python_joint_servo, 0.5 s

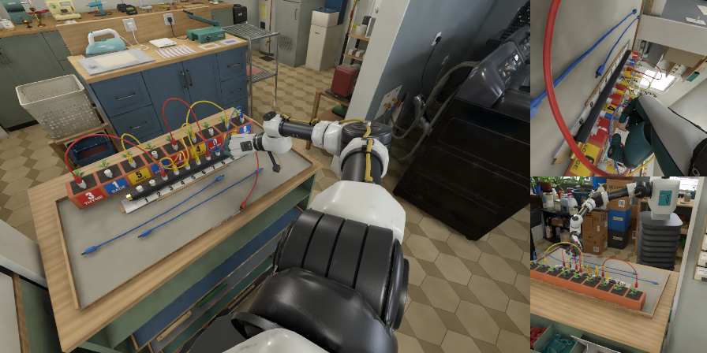R joints -13 77 73 157 -24 -158, 470 -634 101, 76 -48 -44, 53 84 -1, 11, tips 17 29 107, 17 66 108, 7 44 74, -10 40 66, -22 39 60. Torso joints 381. Base. Head -62 45. Camera 38 -79 644, 32 -62 -72, -88 -47 1
arm.servo_j([-0.220, 1.347, 1.278, 2.745, -0.411, -2.755])
arm.gripper.move(0.011)
arm.move_thumb(0.017, 0.029, 0.107)
arm.move_index(0.017, 0.066, 0.108)
arm.move_middle(0.007, 0.044, 0.074)
arm.move_ring(-0.010, 0.040, 0.066)
arm.move_little(-0.022, 0.039, 0.060)
torso.move(0.381)
base.move(0.000, 0.000, 0.000)
head.move(-1.078, 0.785)

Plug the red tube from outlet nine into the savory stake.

arm.servo_j([-0.127, 1.269, 1.332, 2.437, -0.411, -2.536])
arm.move_ring(-0.010, 0.041, 0.066)
arm.move_little(-0.021, 0.039, 0.059)
base.move(0.000, 0.000, -0.029)
head.move(-1.077, 0.785)
